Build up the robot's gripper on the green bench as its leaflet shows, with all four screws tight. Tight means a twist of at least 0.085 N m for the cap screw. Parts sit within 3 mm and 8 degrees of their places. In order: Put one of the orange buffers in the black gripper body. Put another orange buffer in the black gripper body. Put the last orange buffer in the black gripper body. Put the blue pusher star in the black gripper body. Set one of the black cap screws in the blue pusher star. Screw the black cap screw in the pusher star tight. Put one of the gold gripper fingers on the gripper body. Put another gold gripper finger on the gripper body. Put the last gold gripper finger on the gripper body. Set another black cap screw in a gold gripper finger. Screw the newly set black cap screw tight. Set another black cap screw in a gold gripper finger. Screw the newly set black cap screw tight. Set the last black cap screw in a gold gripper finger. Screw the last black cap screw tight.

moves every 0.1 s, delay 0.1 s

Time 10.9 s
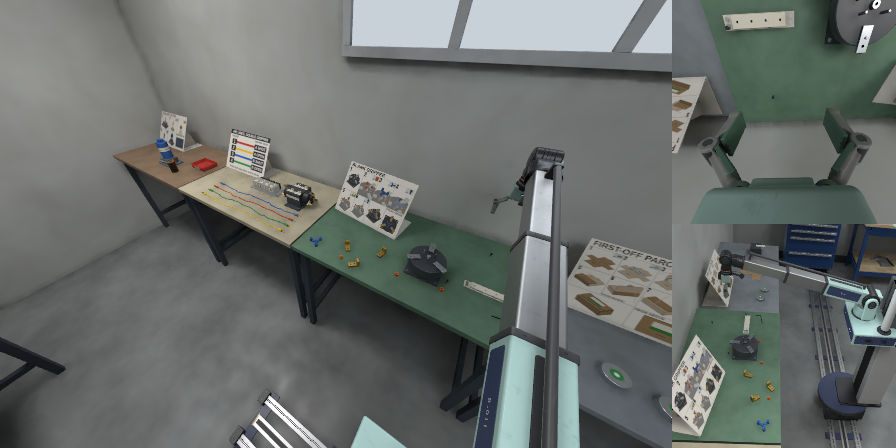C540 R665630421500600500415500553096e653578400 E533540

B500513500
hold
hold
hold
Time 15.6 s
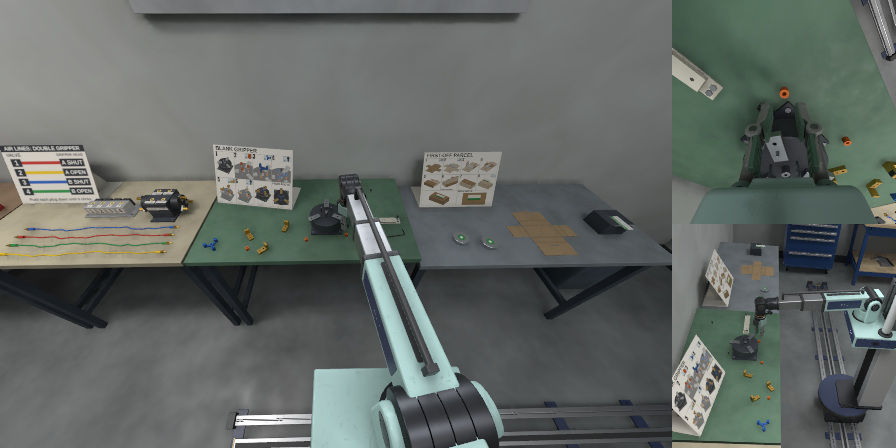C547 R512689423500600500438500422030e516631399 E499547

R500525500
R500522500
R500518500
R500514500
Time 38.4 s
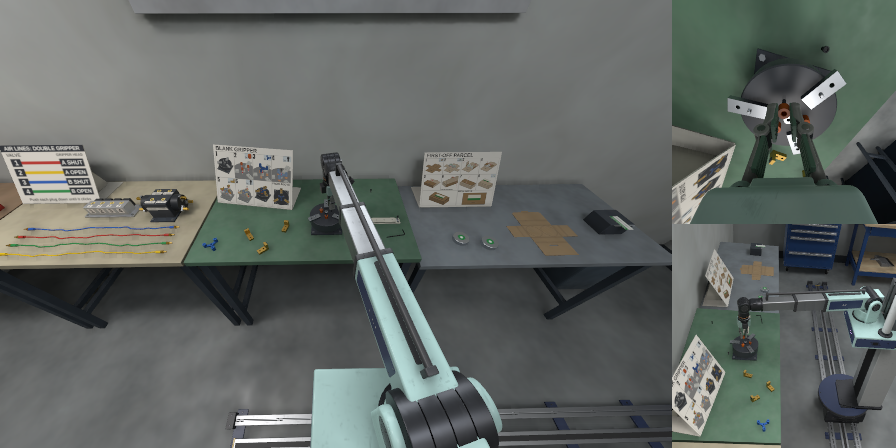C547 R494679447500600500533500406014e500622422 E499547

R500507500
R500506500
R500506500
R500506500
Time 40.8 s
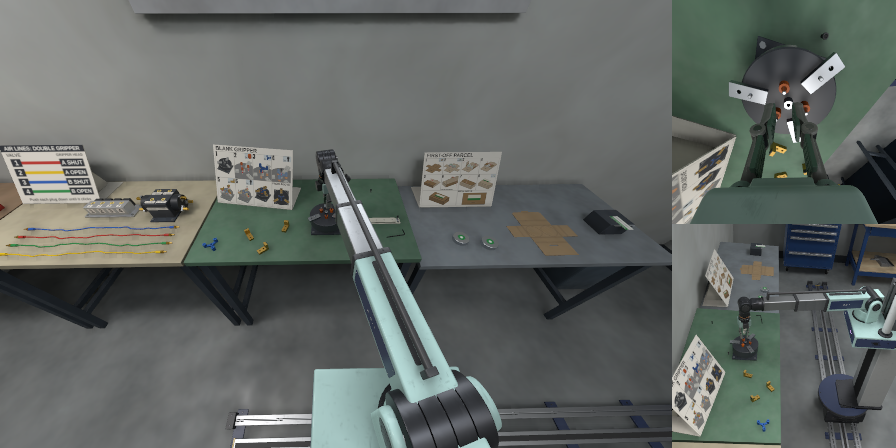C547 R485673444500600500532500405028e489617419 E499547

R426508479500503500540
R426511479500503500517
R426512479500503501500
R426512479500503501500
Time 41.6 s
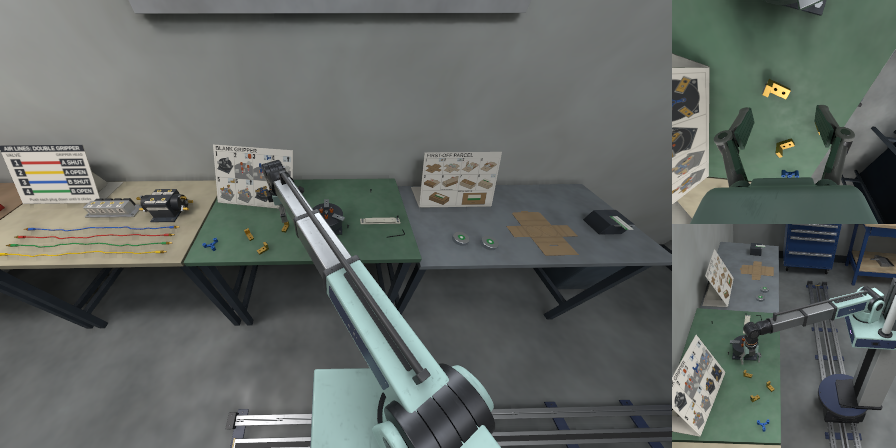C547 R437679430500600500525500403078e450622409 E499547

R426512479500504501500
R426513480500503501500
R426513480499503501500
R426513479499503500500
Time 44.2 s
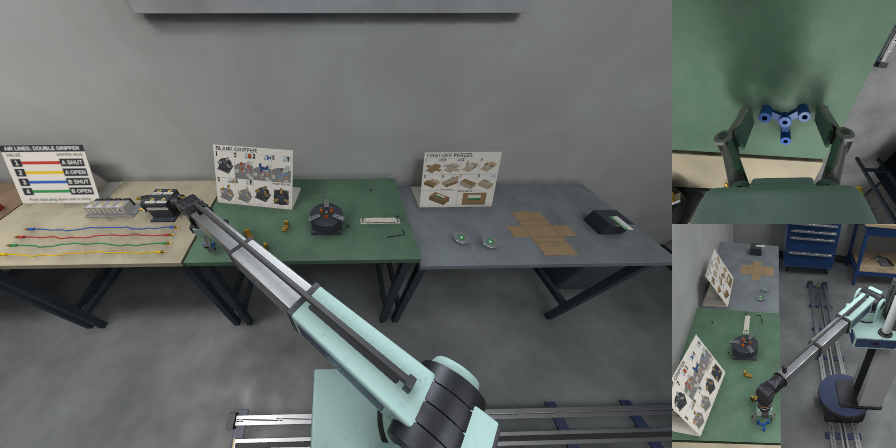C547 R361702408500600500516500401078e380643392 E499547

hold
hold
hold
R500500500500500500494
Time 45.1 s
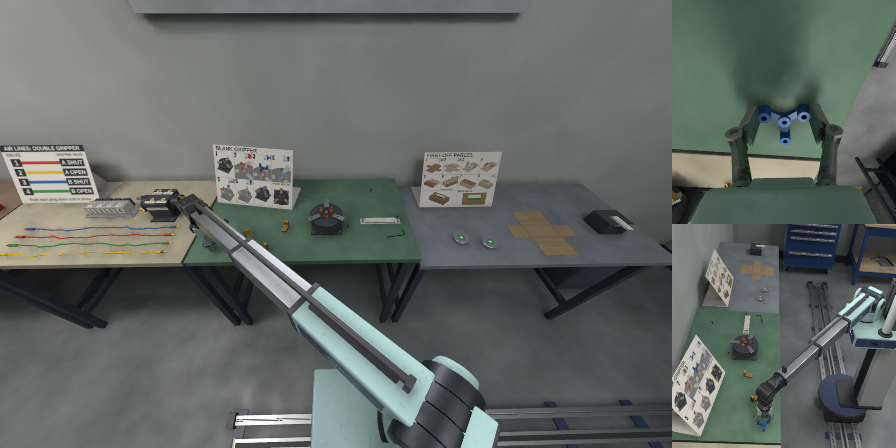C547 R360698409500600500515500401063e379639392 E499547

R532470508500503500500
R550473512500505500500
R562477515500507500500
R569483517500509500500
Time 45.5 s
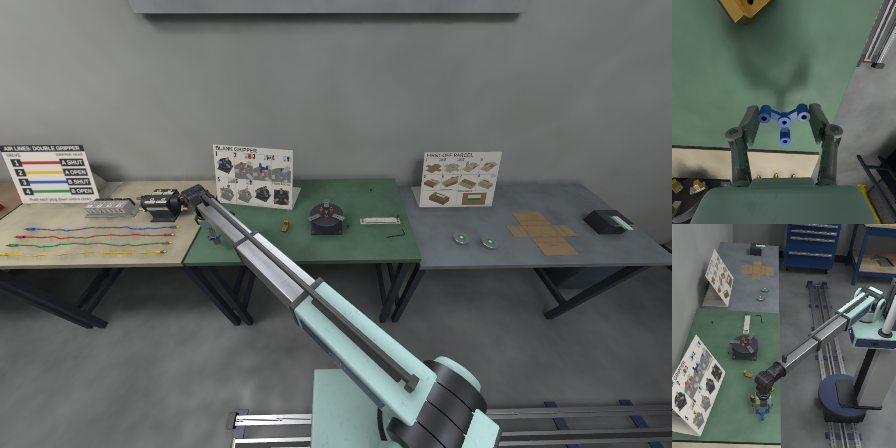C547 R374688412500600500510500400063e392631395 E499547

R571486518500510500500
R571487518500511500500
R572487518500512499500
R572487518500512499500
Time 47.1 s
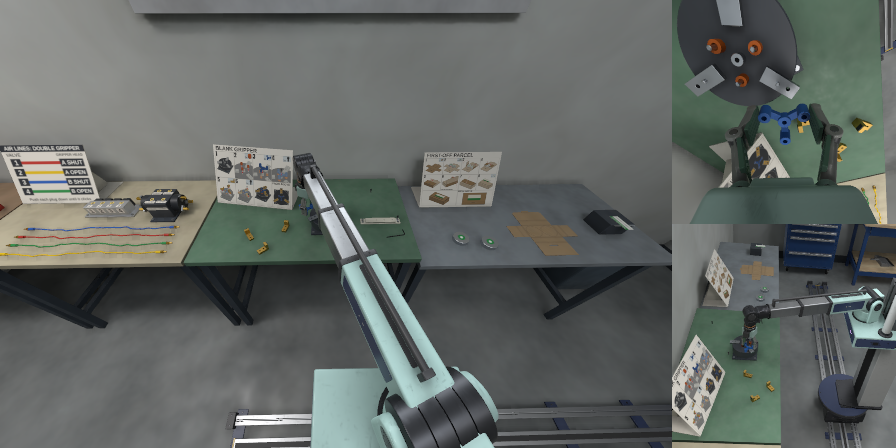C547 R472673436499600500458500409063e478617412 E499547

R554502514500505499500
R538510509500503499500
R523515506
R510512502
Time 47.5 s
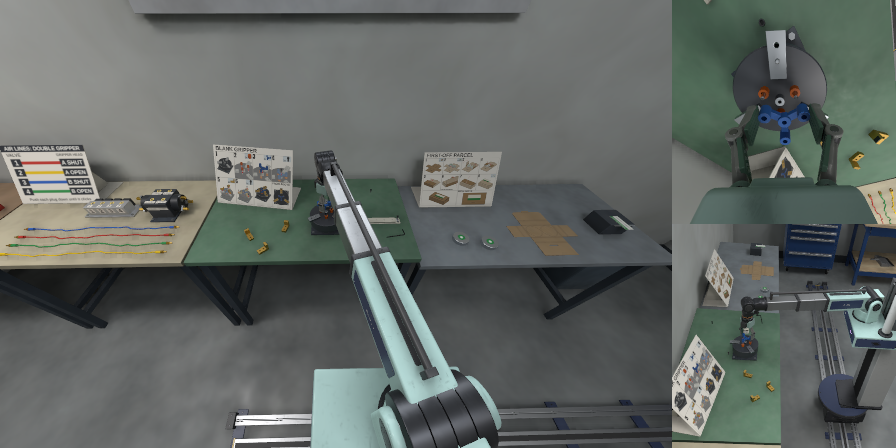C547 R490675441500600500452500412063e497619417 E499547

hold
R500501500
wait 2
R500501500
R500502500
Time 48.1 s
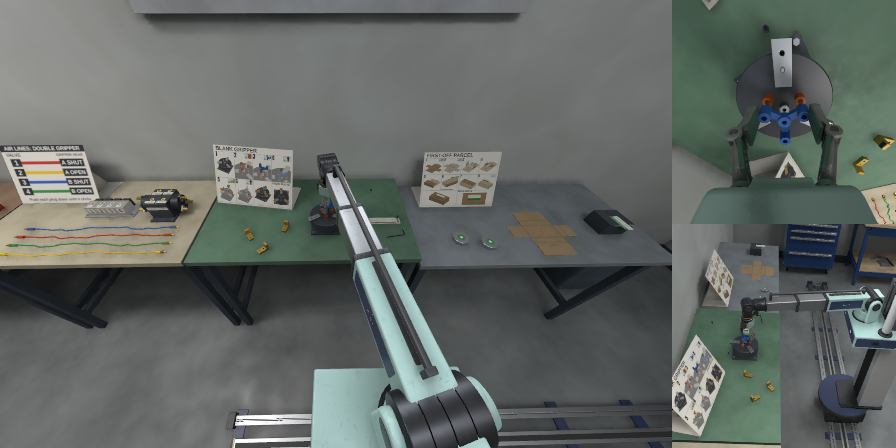C547 R490675440500600500451500413063e496619416 E499547

R500503500
R500504500
R500505500
R500506500
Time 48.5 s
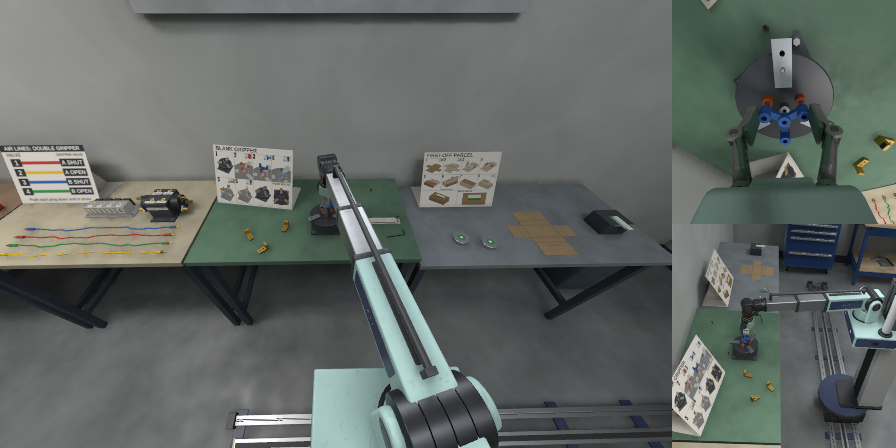C547 R490676440500600500451500413063e496619416 E499547

R500506500
R500506500
R500506500
R500506500
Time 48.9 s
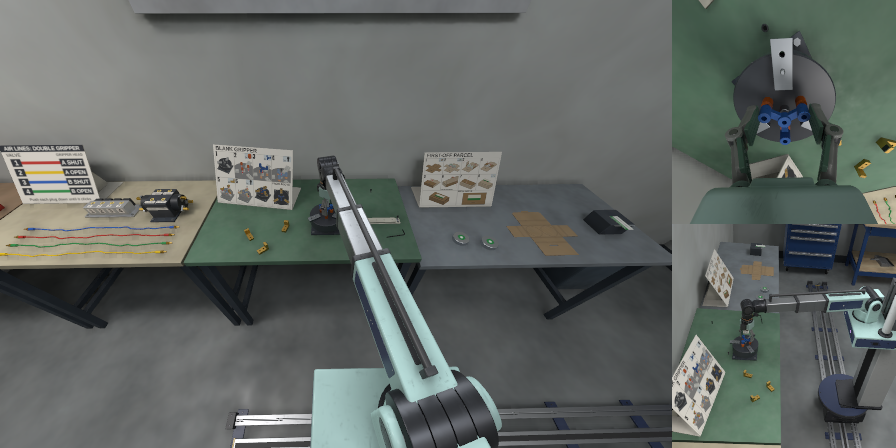C547 R491679441500600500452500412063e498623417 E499547

R500505500
hold
hold
R500501500
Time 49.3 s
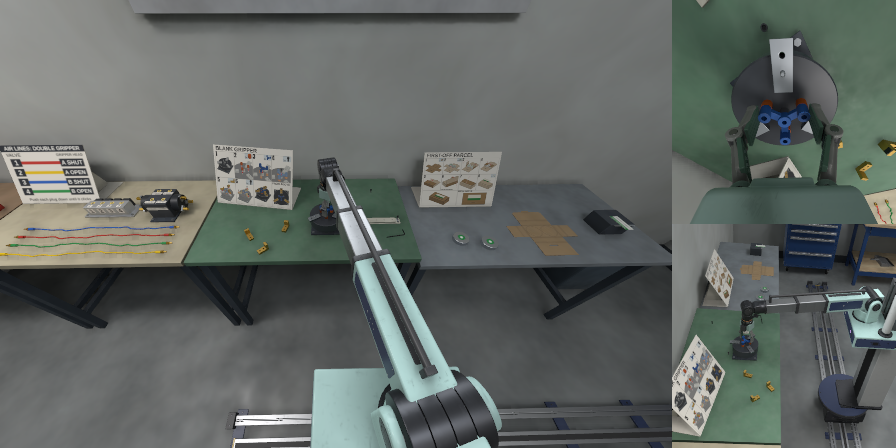C547 R491681441500600500452500412063e498624417 E499547

hold
hold
R500501500500500500510
R500501500500500500508
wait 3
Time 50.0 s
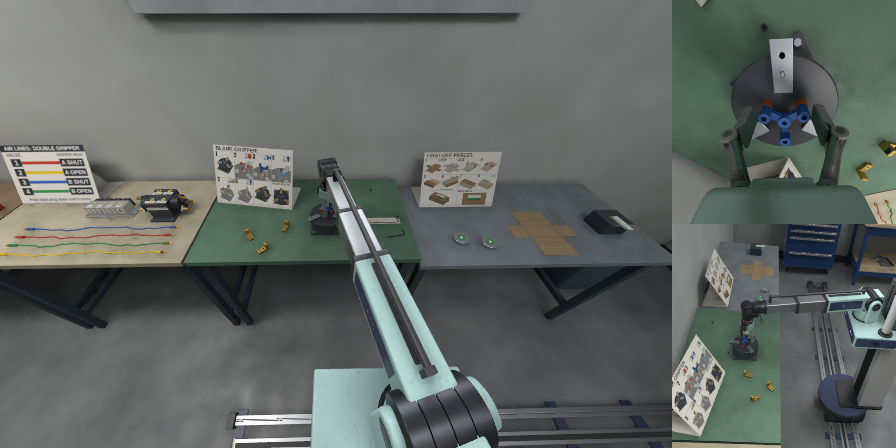C547 R490680440500600500451500413071e496623416 E499547

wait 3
R499491500
R499482501500503500500
R497474506500516500500
R495474511500532500500
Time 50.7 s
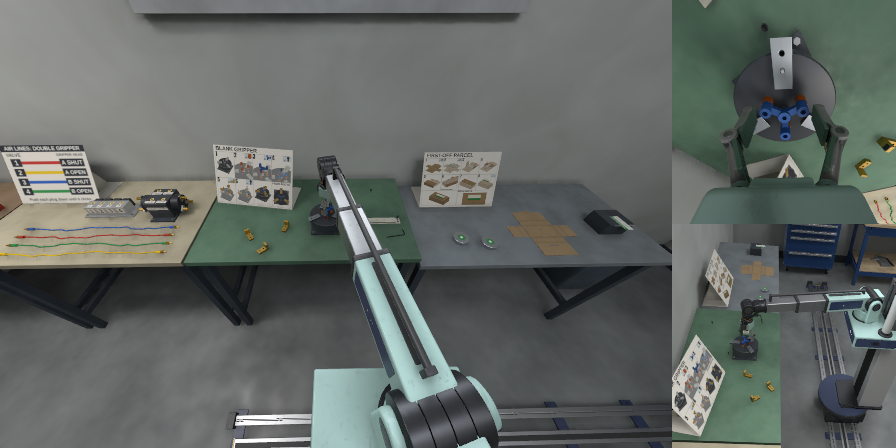C547 R490676441500600500449500414071e496621416 E499547

R493481516500548500500
R492488518500558500500
R492494517500563500500
R493498516500565500500
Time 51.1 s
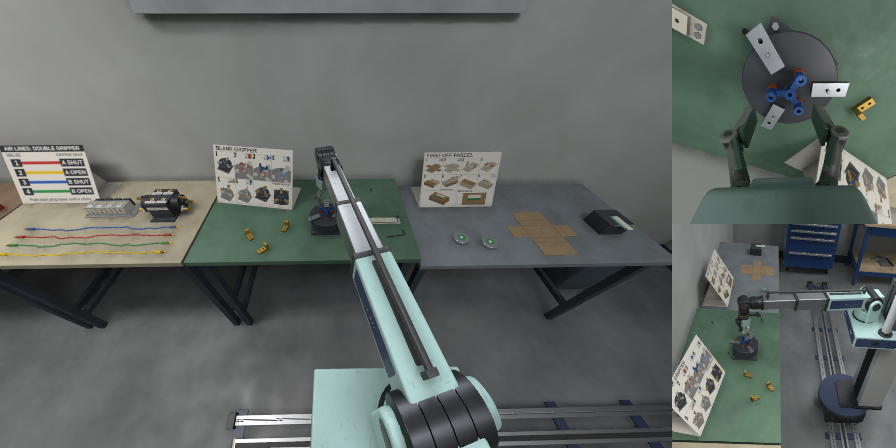C547 R488671447500600500411500454071e495616422 E499547

R493499515500566500500
R494500515500566500500
R494501515500566500500
R494502514500566500460
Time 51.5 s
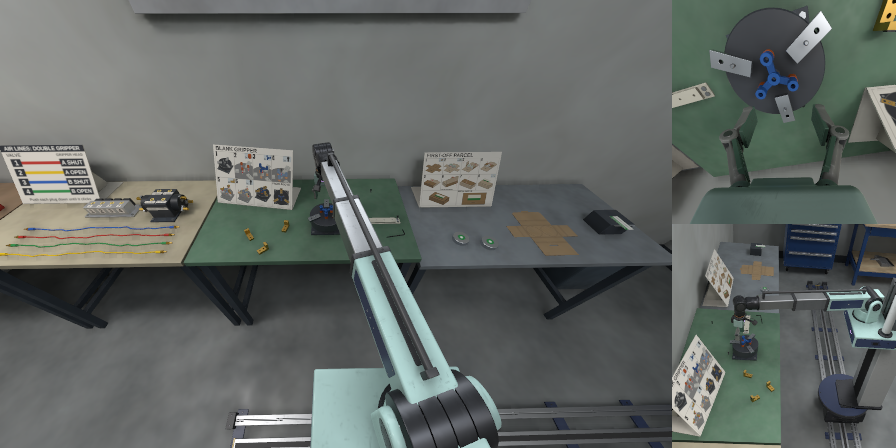C547 R486671452500600500405500530071e493615427 E499547

R494503513501566500460
R494503514501565500460
R494503514501565500466
R494503515500565501500
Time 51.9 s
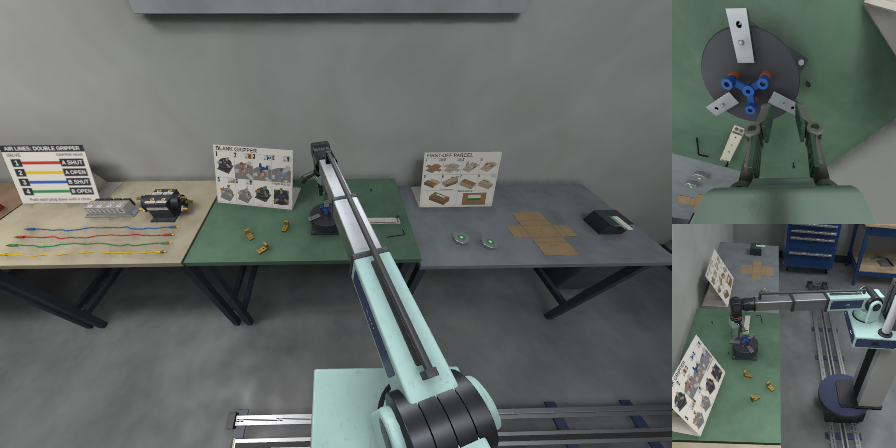C547 R484672457500600500454500589022e491616432 E499547

R493504515500566501500
R493505516500566500500
R492507517500566500500
R492510518500563500500
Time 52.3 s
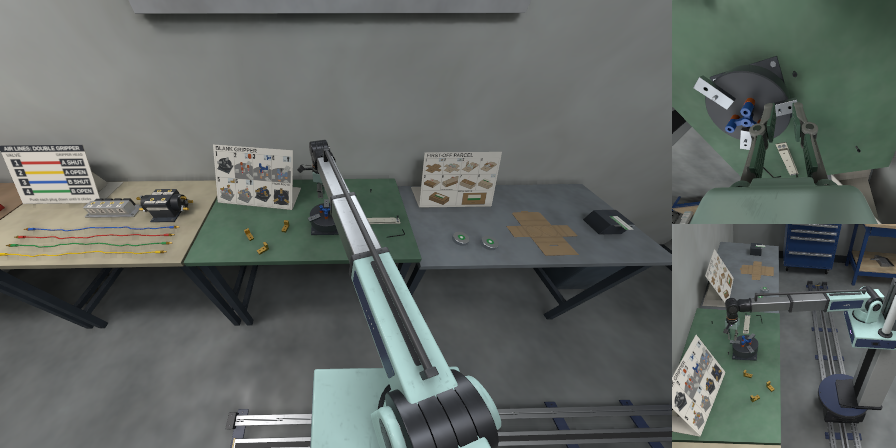C547 R481673463500600500539500592022e488617439 E499547

R492515516500547500500
R494518513500528500500
R496514508
R499508503501504500500
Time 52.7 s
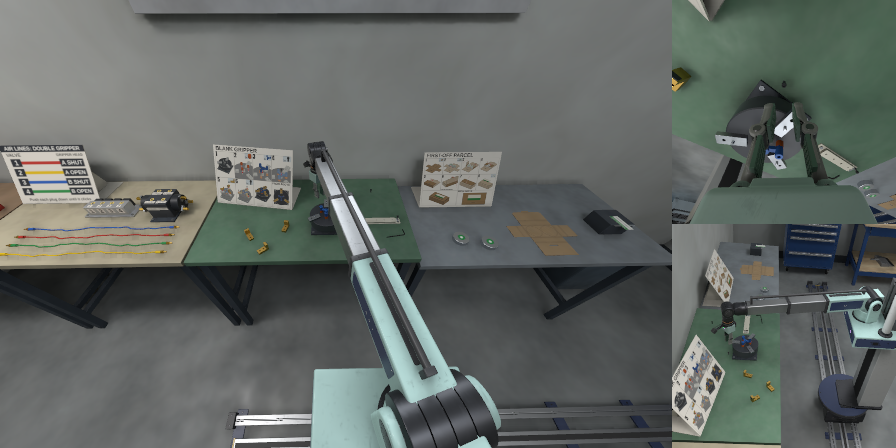C547 R479677467500600500575500566022e485619443 E499547

hold
R500500499
hold
R500501500
R499508500
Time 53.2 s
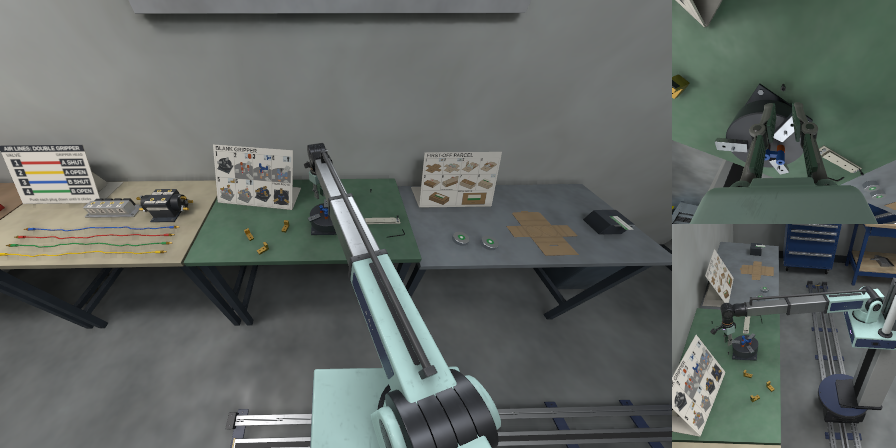C547 R479679468500600500575500566022e486623444 E499547

R499517501
R498524501
R499526501
R500526499
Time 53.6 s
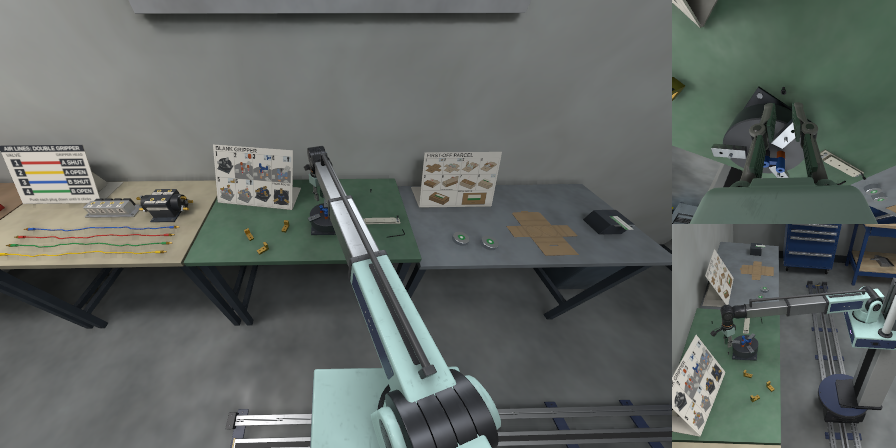C547 R478685468500600501575500566022e486629444 E499547

R500525500
R500521500
R500518500
R500513500
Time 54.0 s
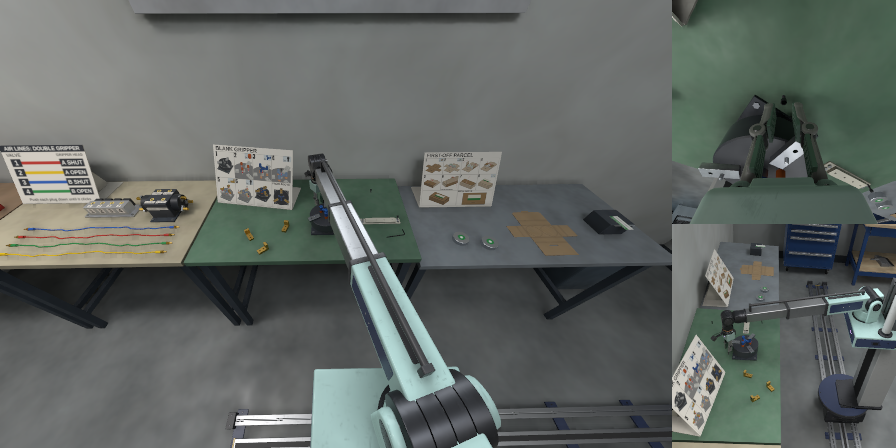C547 R478693468500600500575500566022e486636444 E499547

R500511500
R500510500
R500510500
R500507500
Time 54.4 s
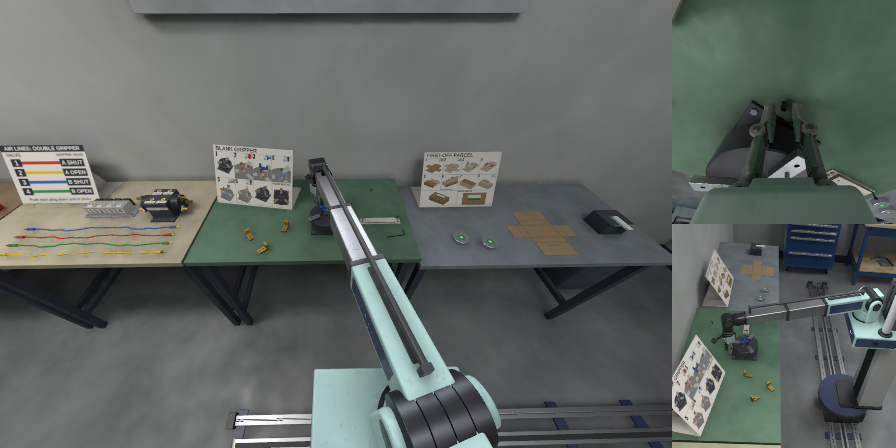C547 R478697468500600501575500566022e486639444 E499547

R500504500
hold
hold
hold
R500500500499500500485
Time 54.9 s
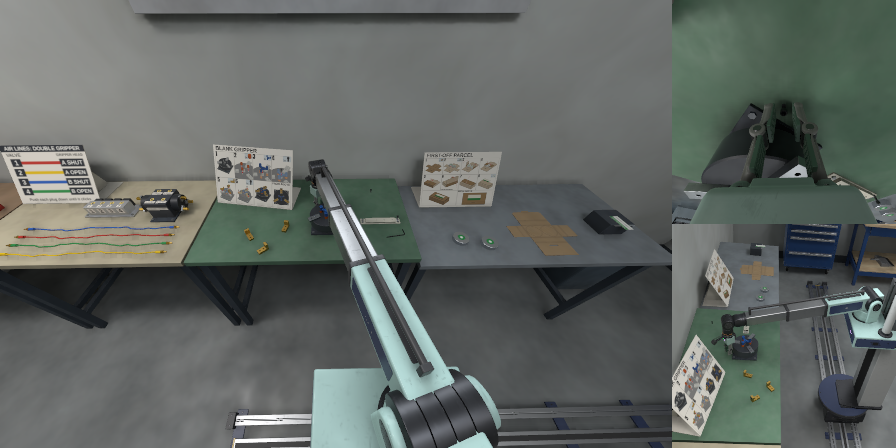C547 R478699468500600501575500566022e486640444 E499547

hold
hold
hold
hold
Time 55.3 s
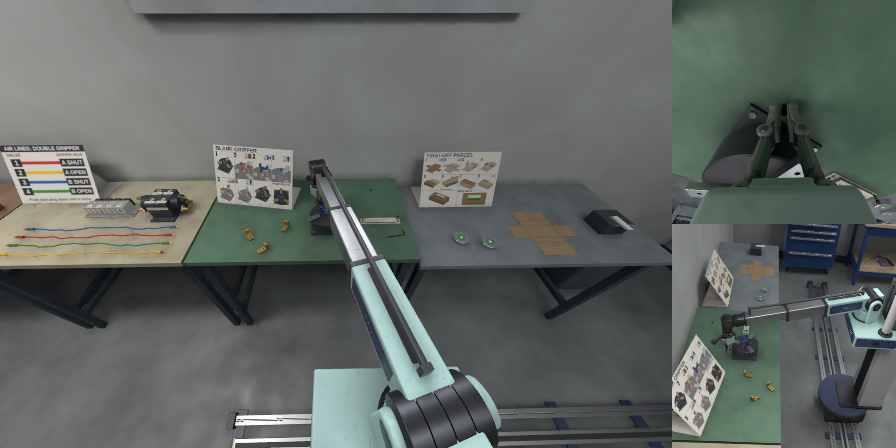C547 R478699468500600500575500566008e485640444 E499547

R500500500500500500497
hold
hold
R500493500
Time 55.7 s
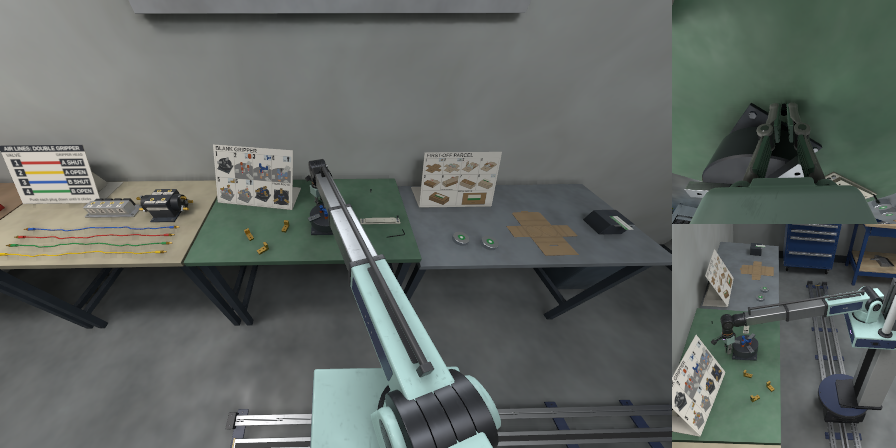C547 R478699468500600500575500566008e486640444 E499547

R500485500
R500478500
R500475500
R500468500
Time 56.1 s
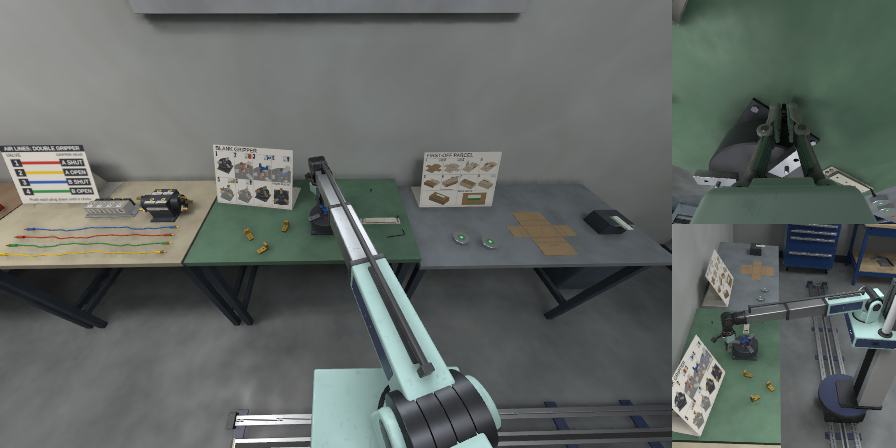C547 R478693468500600500575500566008e486634444 E499547

R500459499500498500500
R501454497500490500500
R502454495500478500500
R503465493500461500500
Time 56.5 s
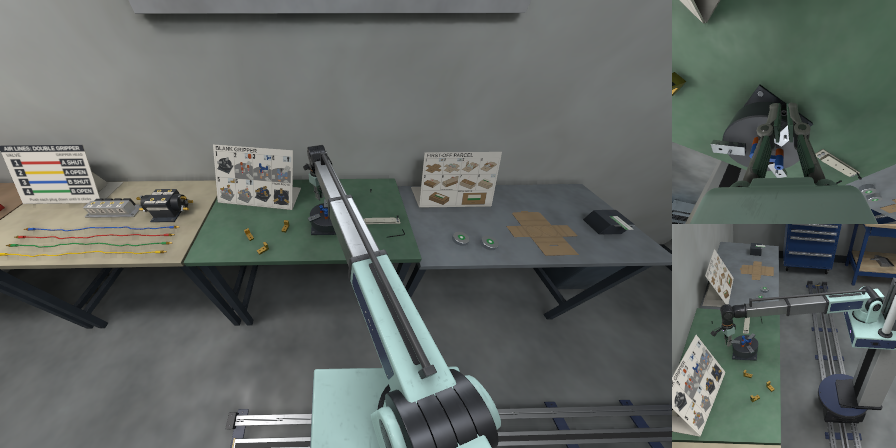C547 R479678467500600500568500574008e486621443 E499547

R503477492500447500500
R503488491500439500500
R503493492500436500500
R503494492500435500500
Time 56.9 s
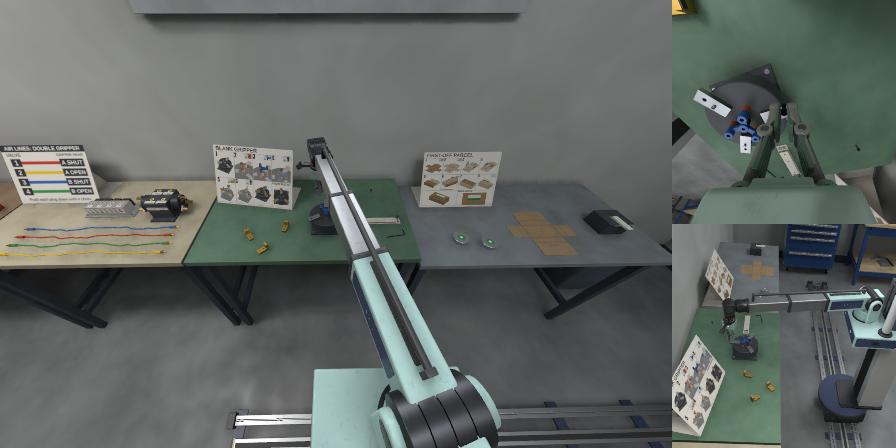C547 R480671464500600500507500600008e487616440 E499547

R504495492500434500500
R504496492500434500500
R503497491500434500500
R503498492500435500500
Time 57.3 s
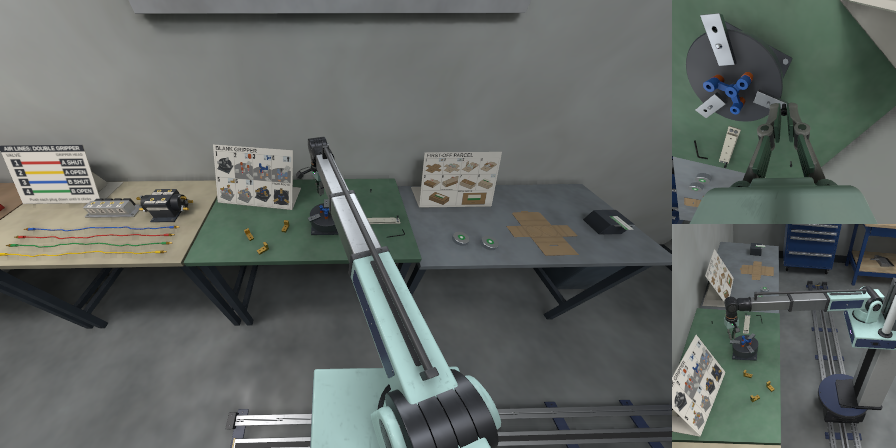C547 R481670462500600500442500582008e488614438 E499547

R503498492500435500500
R503498492500435500500
R503498492500434500500
R503499492500434499500
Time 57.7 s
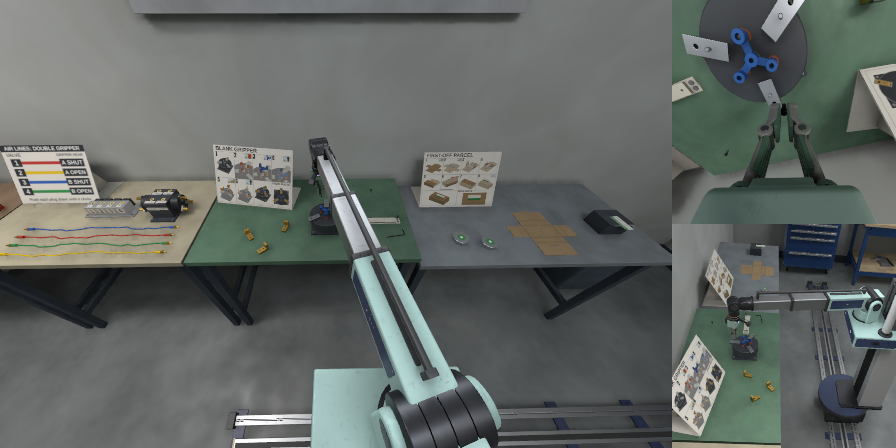C547 R482669459500600500400500507008e489614435 E499547

R503499492500434499500
R503499492500435500500
R503499492500435500500
R503499492500435500500
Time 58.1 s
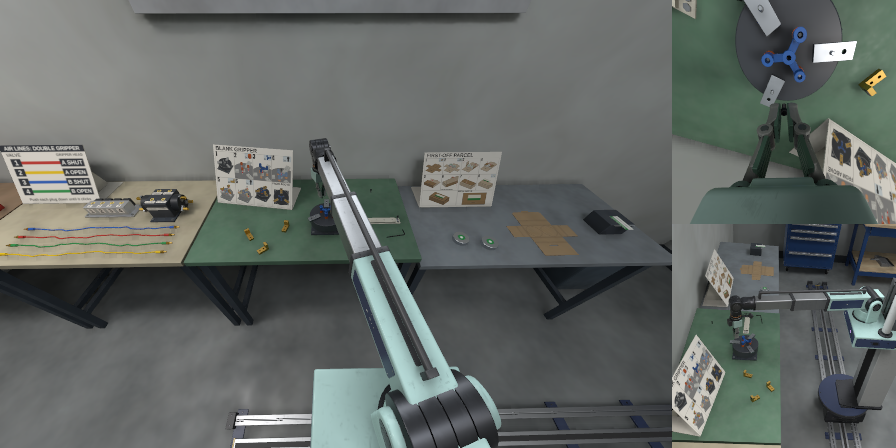C547 R483669456500600500424500435008e490613432 E499547

R503499492500434500500
R503499492500434500500
R504500491500434500500
R504500491500434500500
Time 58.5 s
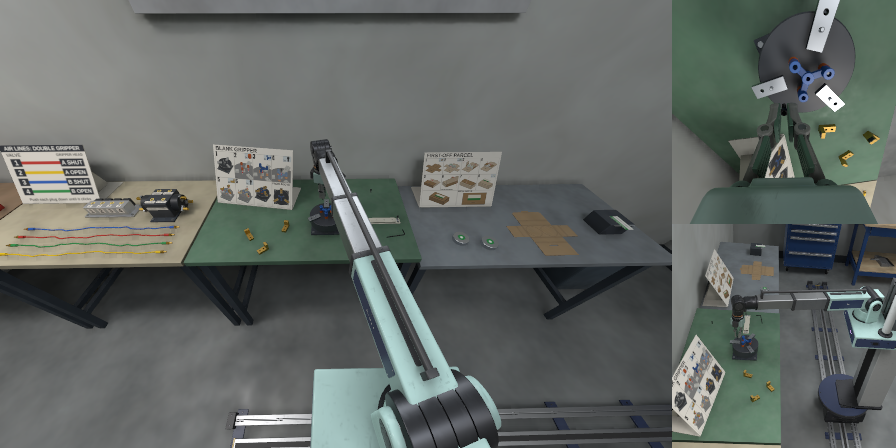C547 R484668453500600500493500400008e491613429 E499547

R504500490500435500500
R504500490500435500500
R504500489500435500500
R505501487500435500500
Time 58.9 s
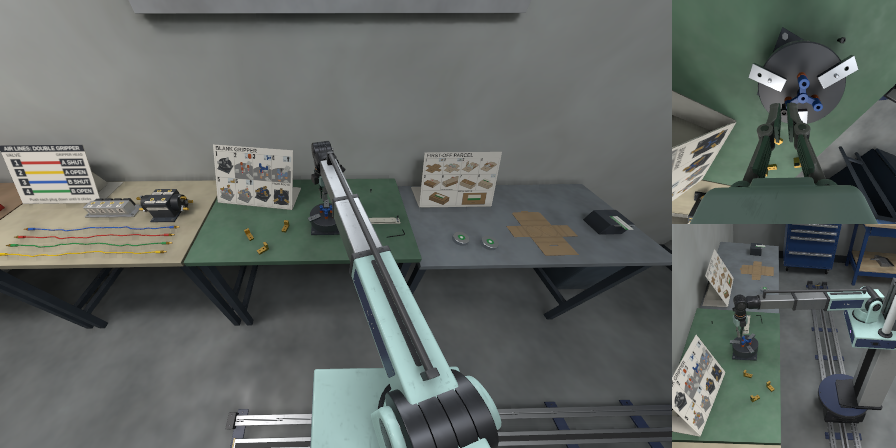C547 R486669449500600500565500424008e493613426 E499547

R506502485500440500500
R506506485500458500500
R505510486500478500500
R503510491
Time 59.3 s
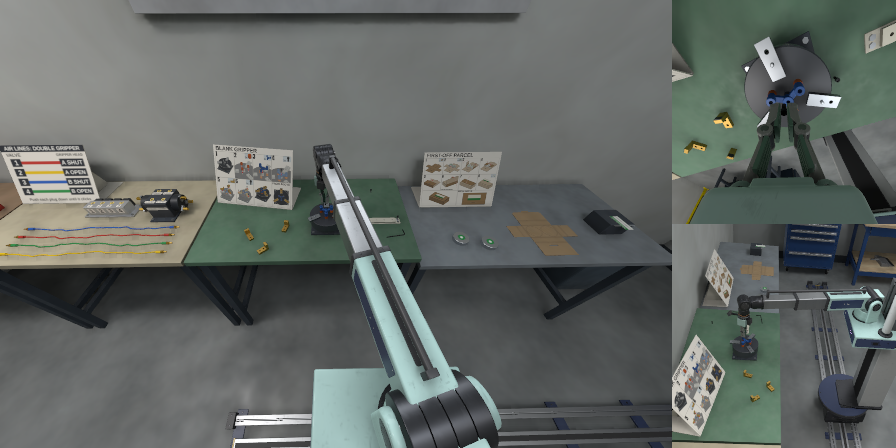C547 R487670444500600500596500470008e494615421 E499547

hold
hold
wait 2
R500502500
R500505500
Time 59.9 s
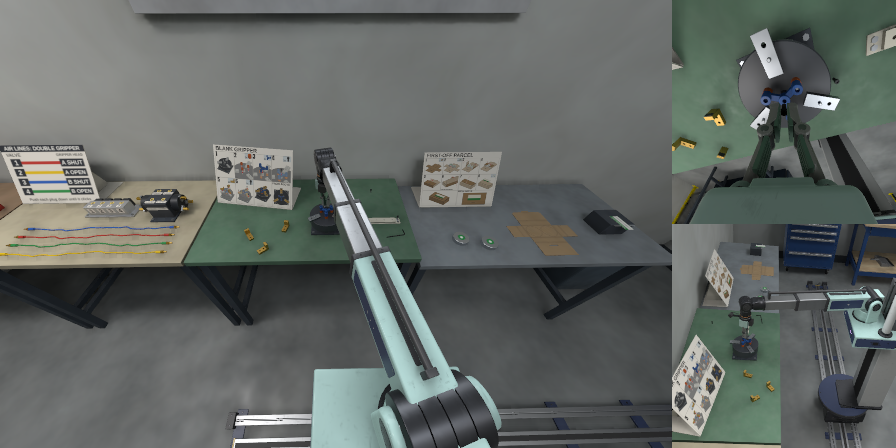C547 R488672443500600500596500471008e495616420 E499547

R500507500
R500507500
R500506500
R500505500
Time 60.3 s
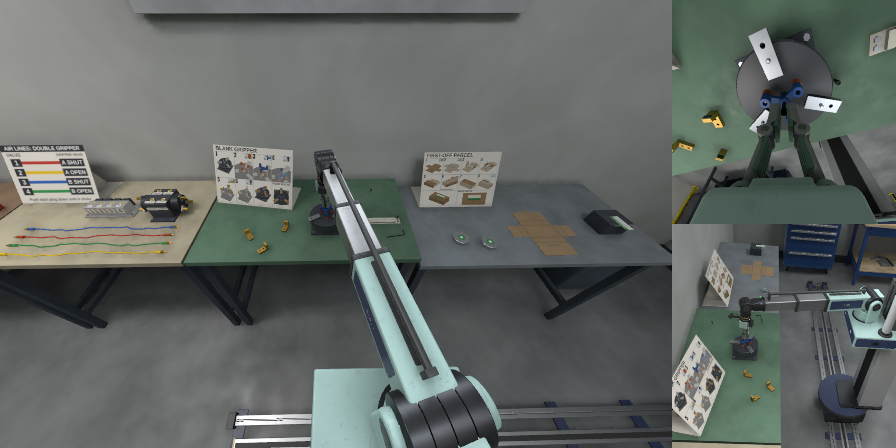C547 R488674443500600500596500471008e495618420 E499547

R500505500
R500505500
R500505500
R500506500
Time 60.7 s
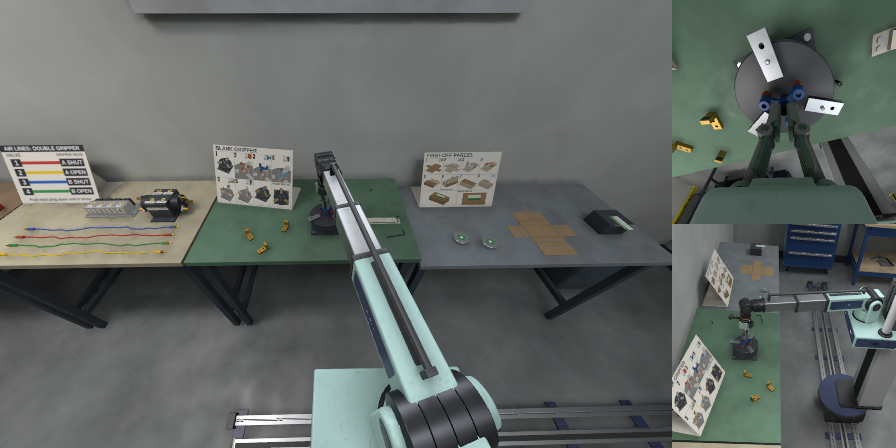C547 R488676443500600500596500471008e495620420 E499547

R500506500
R500506500
hold
hold
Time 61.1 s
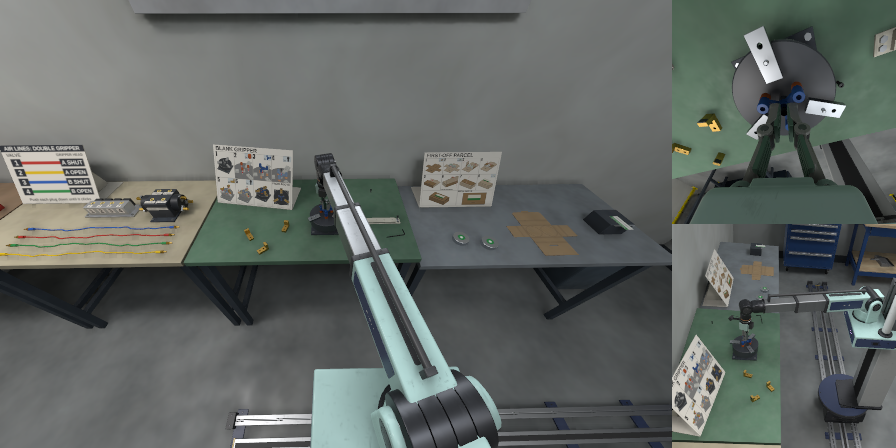C547 R488677443500600500596500471008e495621419 E499547

R500502501500523500500
R500502500500547500500
R500502501500566500500
R500501501500571500500
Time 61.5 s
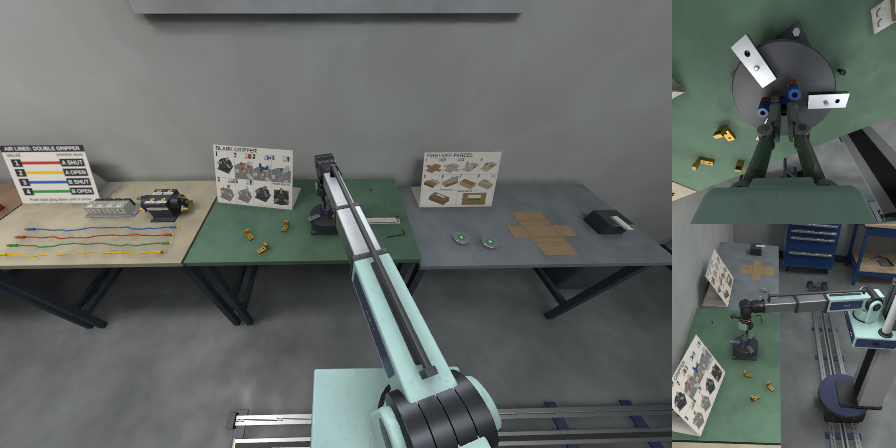C547 R488678443500600500582500443008e495621420 E499547

R499501501500572500500
R499501501500572500500
R499501501500572500500
R499501502500572500500
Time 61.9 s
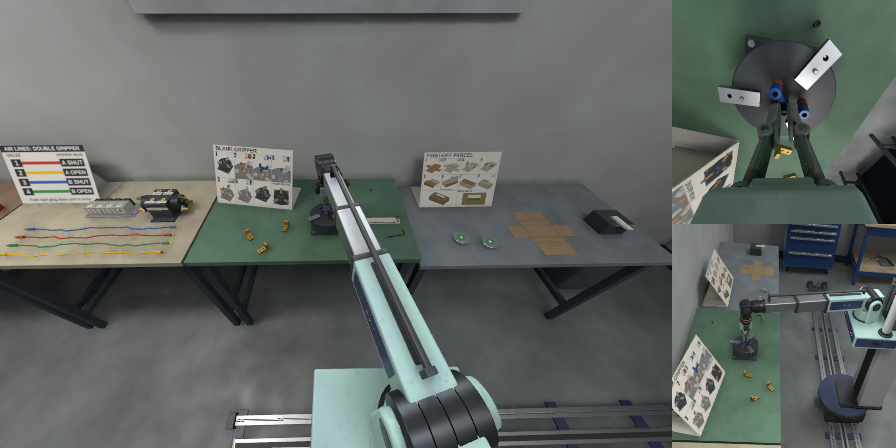C547 R488678443500600500501500400008e495621419 E499547

R499501502500572500500
R499501502500572500500
R499501502500572500500
R499501503500572500500
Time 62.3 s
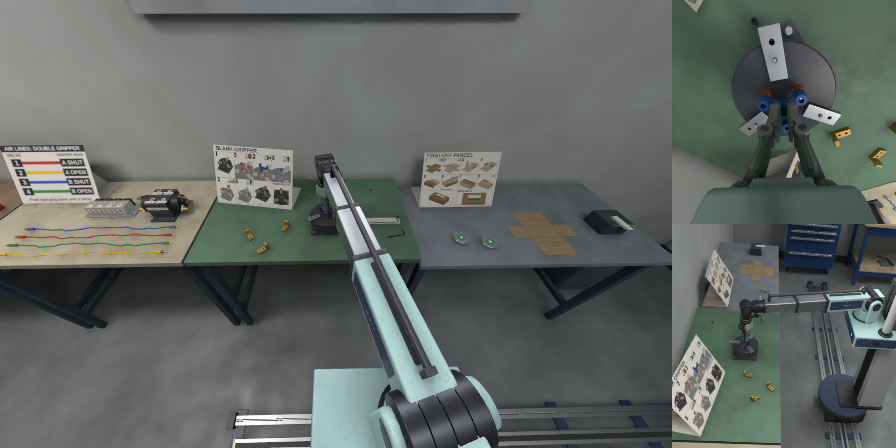C547 R488678443500600500432500426008e495621419 E499547

R499501503500572500500
R499501503501572500500
R500501503501572500500
R500501503501572500500
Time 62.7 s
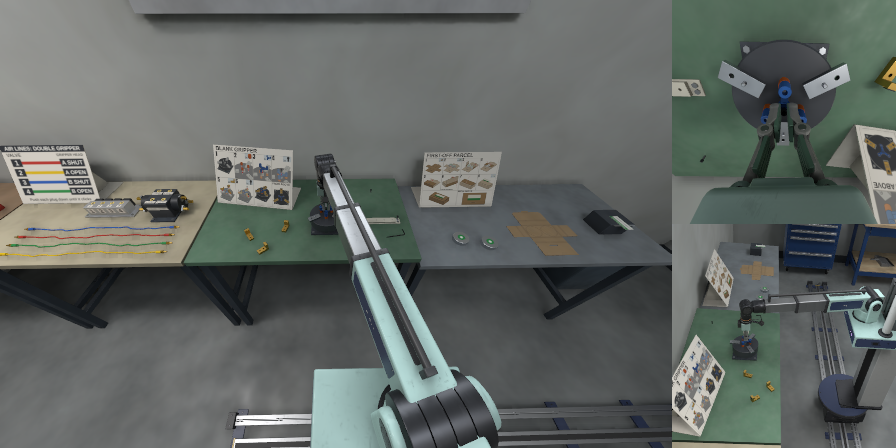C547 R488678443500600500401500513008e495621419 E499547

R500501503500572500500
R500501503500572500500
R501501503500572500500
R501501503501572500500
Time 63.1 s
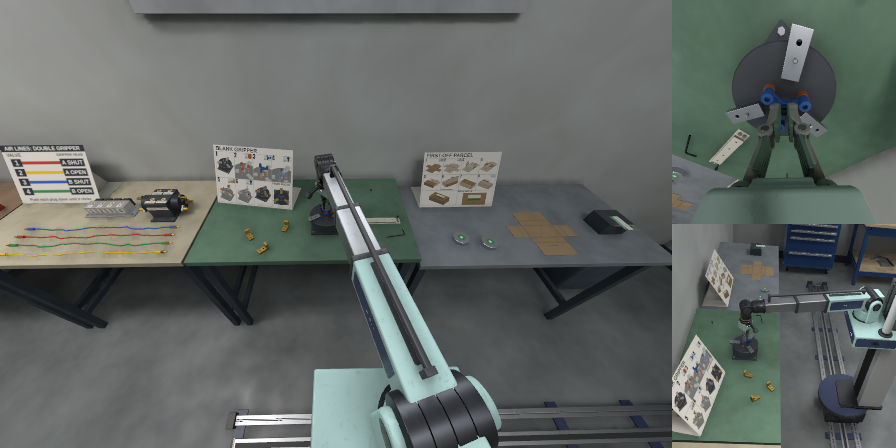C547 R488678443500600499444500583008e495621419 E499547

R501501502501572499500
R501501502500572499500
R501501502500572500500
R501500502500572500500
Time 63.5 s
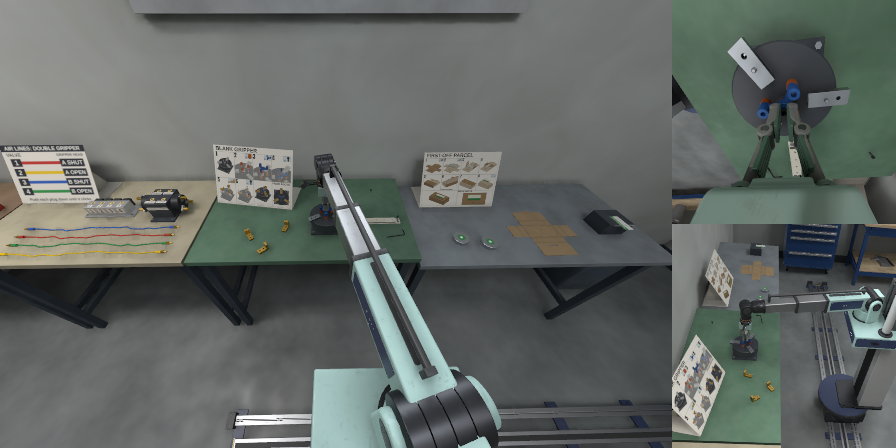C547 R488678443500600500516500599008e495621419 E499547

R502500501501572500500
R501500501500568499500
R501500501500548499500
R501500501500525500500
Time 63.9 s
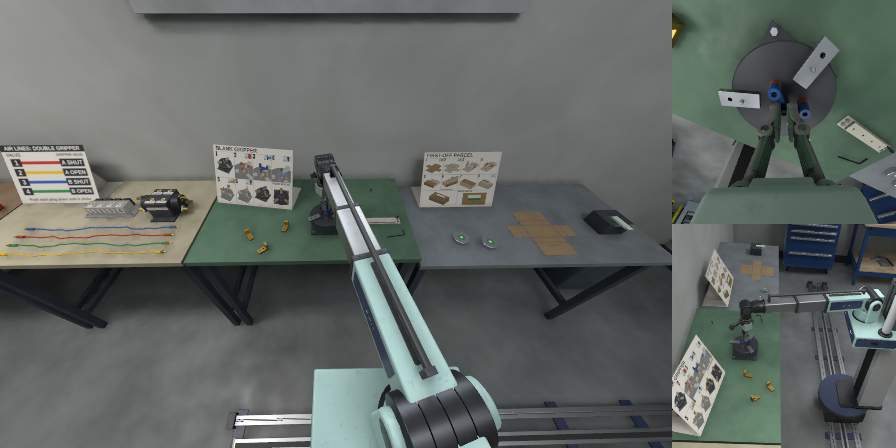C547 R488678443500600500583500555008e495621419 E499547

hold
hold
hold
R501500501500500499505
hold
